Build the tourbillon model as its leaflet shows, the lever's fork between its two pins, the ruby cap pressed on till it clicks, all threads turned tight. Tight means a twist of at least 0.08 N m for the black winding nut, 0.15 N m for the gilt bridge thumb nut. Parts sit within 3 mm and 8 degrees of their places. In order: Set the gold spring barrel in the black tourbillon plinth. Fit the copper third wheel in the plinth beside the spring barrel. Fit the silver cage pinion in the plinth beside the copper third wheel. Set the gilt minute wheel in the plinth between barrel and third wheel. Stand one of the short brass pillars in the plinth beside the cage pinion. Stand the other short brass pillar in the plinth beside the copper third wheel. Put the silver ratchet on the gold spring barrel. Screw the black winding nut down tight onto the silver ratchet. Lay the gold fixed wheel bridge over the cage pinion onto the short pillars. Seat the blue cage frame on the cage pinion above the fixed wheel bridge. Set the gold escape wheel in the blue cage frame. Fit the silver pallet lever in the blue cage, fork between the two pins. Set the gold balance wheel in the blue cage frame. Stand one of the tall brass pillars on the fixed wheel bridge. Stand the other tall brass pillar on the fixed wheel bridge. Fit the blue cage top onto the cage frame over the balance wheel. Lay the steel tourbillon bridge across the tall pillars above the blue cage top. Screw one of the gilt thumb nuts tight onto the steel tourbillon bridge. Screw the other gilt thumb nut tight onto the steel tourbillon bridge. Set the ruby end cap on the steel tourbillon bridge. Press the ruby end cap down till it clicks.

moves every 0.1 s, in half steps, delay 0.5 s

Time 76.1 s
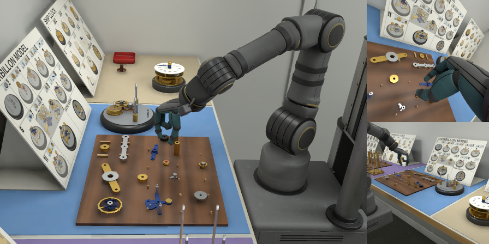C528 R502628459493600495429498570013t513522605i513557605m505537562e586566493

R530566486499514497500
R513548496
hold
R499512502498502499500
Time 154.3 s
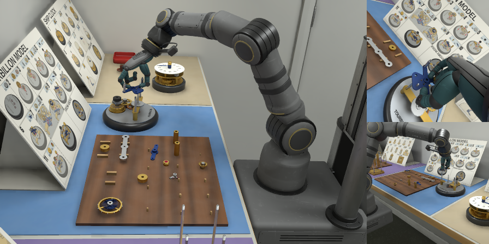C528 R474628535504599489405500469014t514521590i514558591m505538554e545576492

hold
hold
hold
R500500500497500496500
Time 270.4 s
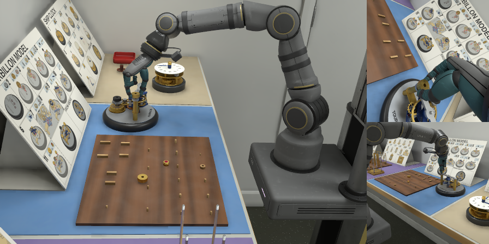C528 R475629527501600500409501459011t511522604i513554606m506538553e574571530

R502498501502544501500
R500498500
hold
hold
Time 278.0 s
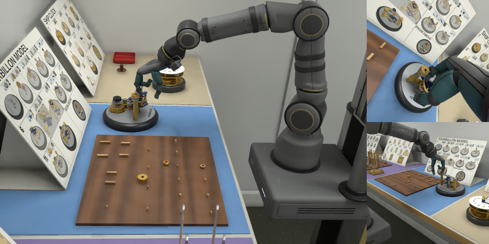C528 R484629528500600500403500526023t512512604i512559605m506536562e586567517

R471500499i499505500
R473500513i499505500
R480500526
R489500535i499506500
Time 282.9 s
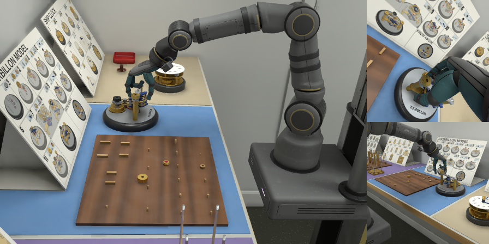C528 R478630526500600500403500522028t512512604i512569605m506536562e581568520

R497498501499398502500
R497498501497402501500
R500498500497406501500
R500500500497416501500
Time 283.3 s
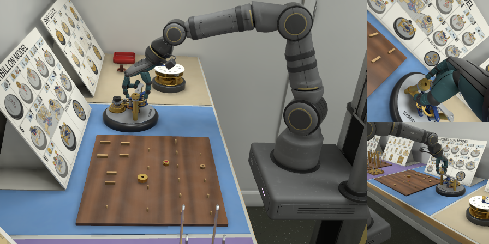C528 R475630527501600501401501487026t512512604i512565605m506536562e577569524

R501500503499440502500
R499500502
R499500502500486500500
hold
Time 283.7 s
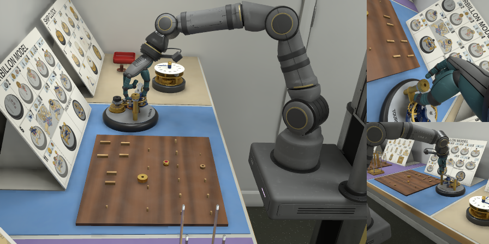C528 R475630527500600501418501443026t512512604i513566605m506536562e572573531

R500500500
hold
Rt500503500i500497500
Rt500505500i500495500
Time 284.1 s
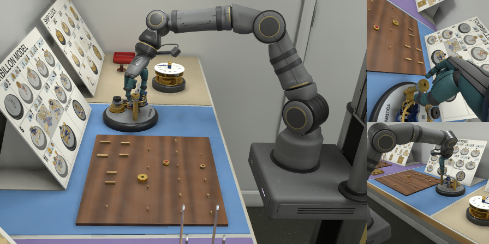C528 R475630527500600500440500420026t512512604i513566605m506536562e566578538

Ri500495500
Rt500504500i500494500
Rt500504500i500494500
Ri500494500
Rt500504500i500494500
Rt500504500i500498500
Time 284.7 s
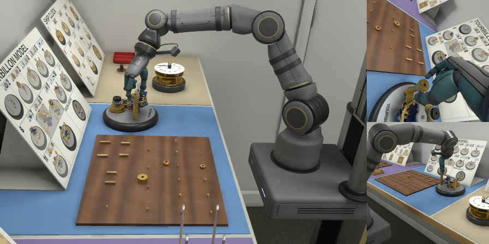C528 R475630527500600500441500420021t513515604i513562605m506536562e565578538

Rt500504500i500500499
Rt500501500i500495499
Rt501513497i502482495m500500499
Rt503524491i505472488m500500497
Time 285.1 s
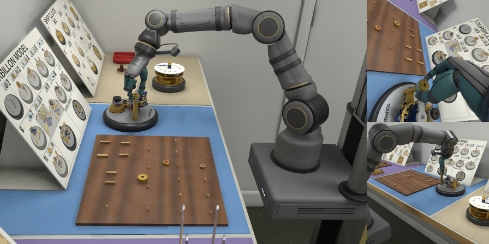C528 R475630527500600500441500420014t513519604i513557606m506536562e565578538

Rt504531486i507467483
Rt504531486m500500497
Rt504531486i507468483m500500497
hold
Rm500500497
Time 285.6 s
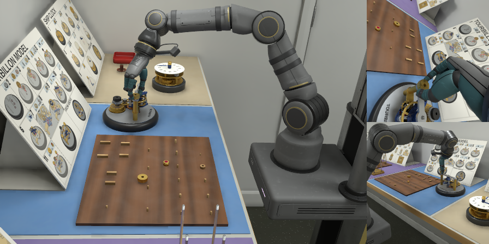C528 R475630527500600500441500420010t512522604i513554605m506536561e565578538

hold
hold
Rm500500498
hold
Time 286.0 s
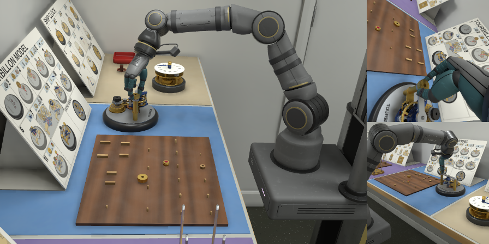C528 R475630527500600500441500420009t512523604i513553605m506536558e565578538

hold
Rm500501499
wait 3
R499500502500508500500
R499500502500538500500
R500500500500570500500
R500500500500586500500
R502500501500588500500
R501500503500582500500
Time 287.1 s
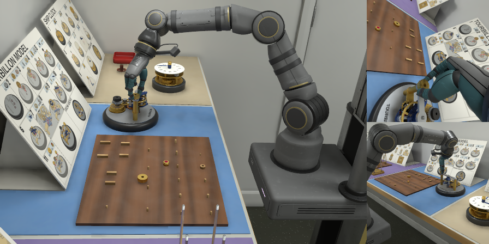C528 R475630527500600500441500420010t512523604i513553605m506537553e565578538

R501500503500578500500
R501500503500570500500
R501500503500562500500
R501500503500556500500
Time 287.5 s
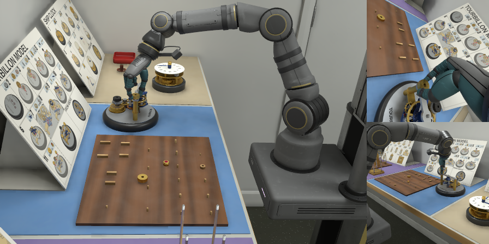C528 R475630527500600500418500443010t512523604i513553605m506537553e572573531

R502500501500552500500
R502500501502548501500
R501500503502544501500
R501500503500534500500t508531486
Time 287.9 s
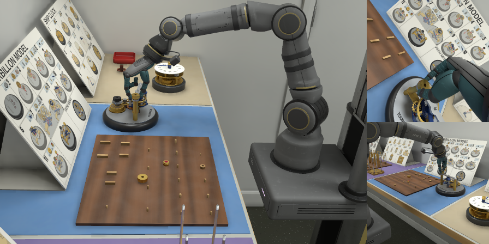C528 R475630527500600500402500481010t511523604i513554605m506537553e577570525

R501500503501528498500
R501500503501522498500
R502500501501520498500
R502500501501518498500
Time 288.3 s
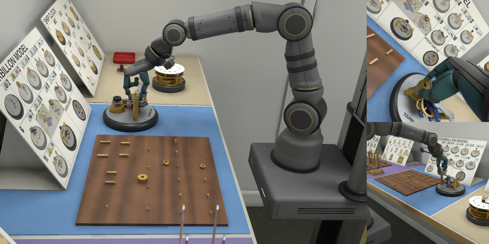C528 R475630527500600500400500508010t510523604i513554605m506537553e578569521

R502500501501520498500
R504500502501528498500
R503500504501538498500
R503500504501546498500
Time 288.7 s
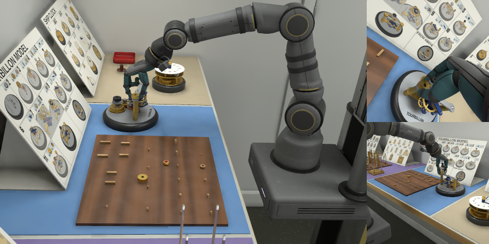C528 R475630527499600500402500522010t511523604i513554605m506537553e578569520

R503500504500550500500
R502498501500498500500
hold
hold
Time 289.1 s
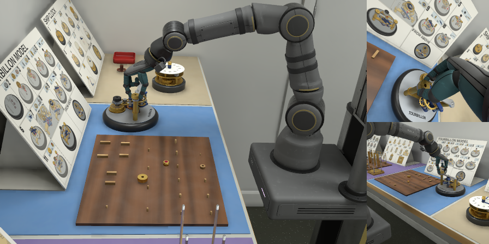C528 R475630526500600500406500535009t511524604i513554605m506537553e578569519

hold
hold
R502500501500506500500
R501498503500514500500
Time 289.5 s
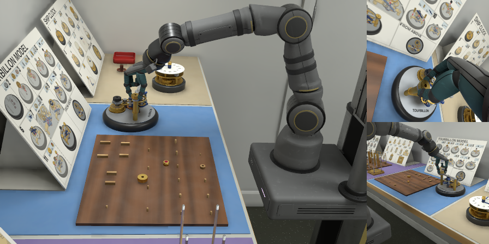C528 R475630526499600499412500548009t511524604i513553605m506537553e577569518

R502498501501520498500
R502498501501524498500
R502500501501528498500
R502500501501532498500t508531486i506469484
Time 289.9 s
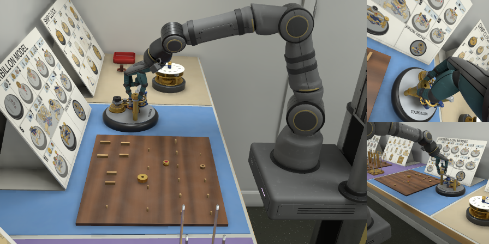C528 R475630527499600500409499542009t512524604i513553605m506537553e577569518

R501500503501532498500
R503498504501530498500
R503498504500530500500
R504500502500530500500
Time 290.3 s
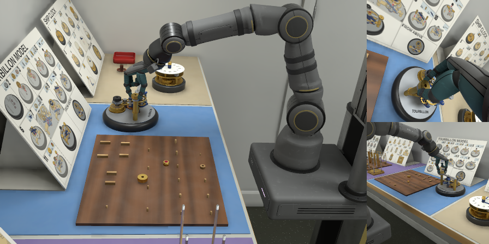C528 R475630526499600500414499551009t511524604i513553605m506537553e576569518

R504500502501524498500t510531486
hold
hold
hold
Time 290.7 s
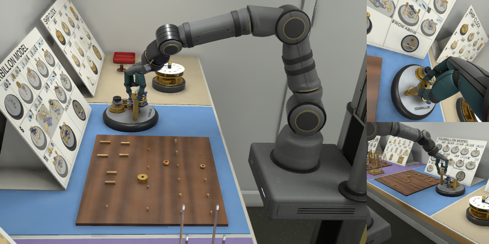C528 R474630526499600500422500563009t510524604i514553605m506537553e574570517

hold
R504498502t509524491i503475490
Rt503508498i500491498
Rt500499500i500501500
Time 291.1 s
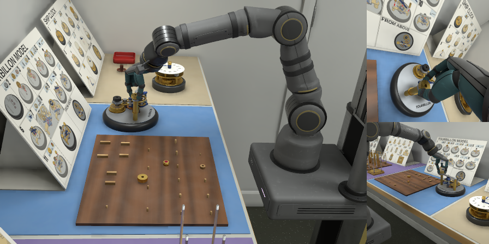C528 R474630526499600500431499572009t510524604i514553605m506537553e572570516

R502498501t500499500
Rt500498500i500501499
Rt500498500i500501500
Rt501495500i500504500m500500501
R500496500t501490500i499510499m500499505
R500490500t502488500i499513499m500499506
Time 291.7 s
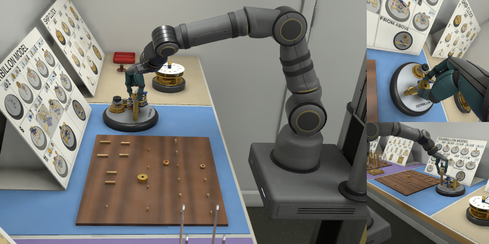C528 R475630527499600500431499573012t510522604i514556606m506537553e572571516

R501480498i499509499m500499506
R505472478498492499500t501495500i499504500m499500505
R508470450498482499500
R514476411500470500500
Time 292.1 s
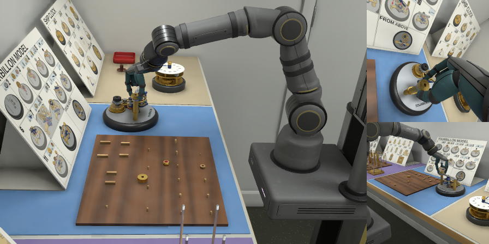C528 R475630527500600500432500573017t511519604i514559606m506537554e572571516

R519486379500462500500
R524494357500454500500
R524498344500450500500
R526498340500448500500
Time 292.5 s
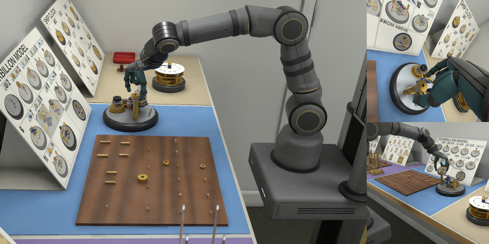C528 R475626524500600500429500571032t512509604i513570605m505536562e573570516

R527500338498448499500
R527506337498448499500
R527518338498450499500
R526540349500450500500
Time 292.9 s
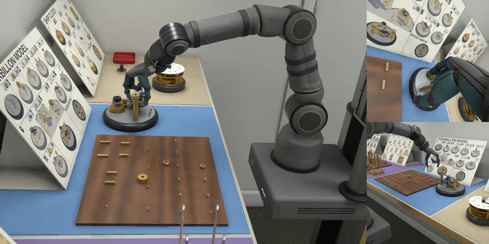C528 R478625507500600500417500556032t512508604i513570605m505536562e577569514

R523562363500450500500
R519582397500454500500
R513588430498460499500
R508578462498470499500
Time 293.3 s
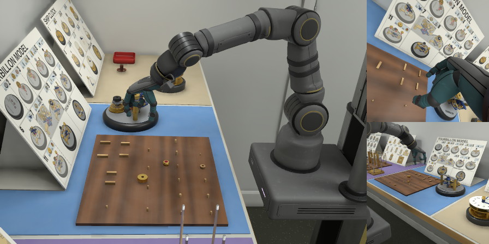C528 R482625482500600500405500531032t512508604i513570605m505536562e578569511

R503560481498480499500
R501538494
hold
hold
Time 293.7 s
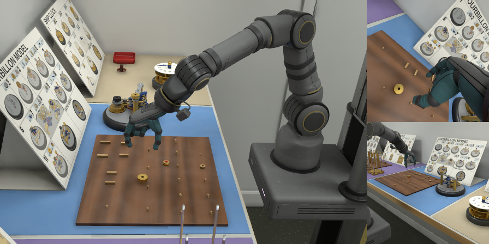C528 R486636460500600501400500503032t512508604i513570605m505536562e574571507

hold
hold
hold
hold
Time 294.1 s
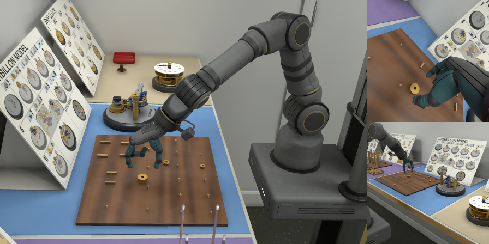C528 R487644458500600500400500495032t512508604i513570605m505536562e572571507

R498500504
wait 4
R497510501t500506500i500495500
R497522501
R497536501i500495500
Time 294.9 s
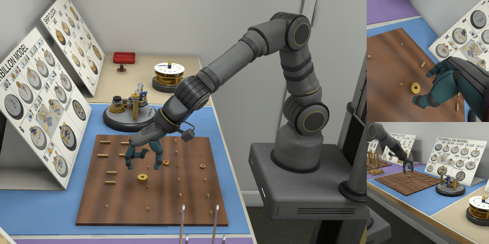C528 R487644458500600500400500495032t512508604i513570605m505536562e572571507

R497542501t500504500i500495500
R499536502t500504500i500495500
R499526502i500495500
R499514502t500503500i500495500
Rt500504500i500495500
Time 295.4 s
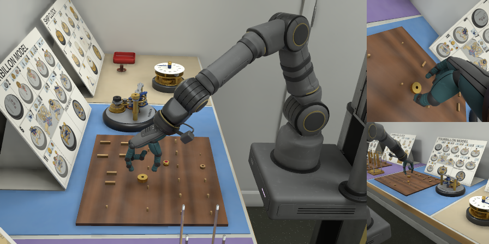C528 R486647458500600500400500495025t512513604i513565605m505536562e570572506

Ri500495500
Rt500504500i500495500
Rt500503500i500495500
Rt500504500i500494500
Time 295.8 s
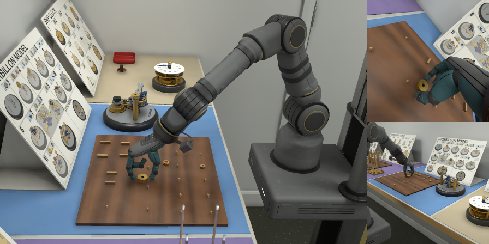C528 R486652458500600500400500495019t512517604i513560605m505536562e569573506

Rt500502500i500496499
Rt501508498i501491497m500500498
Rt501513496i502487495m500500497
hold
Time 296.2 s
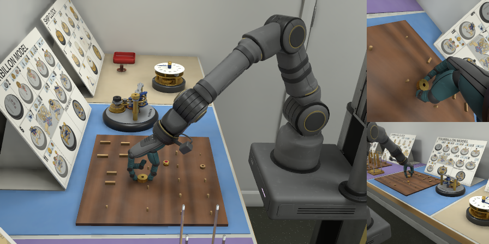C528 R486652458500600500400500495013t513520604i513555606m505536562e569573505

R499496502t501515497i502487496m500500497
R499486502
R499468502m500500497
R500442504500494500500
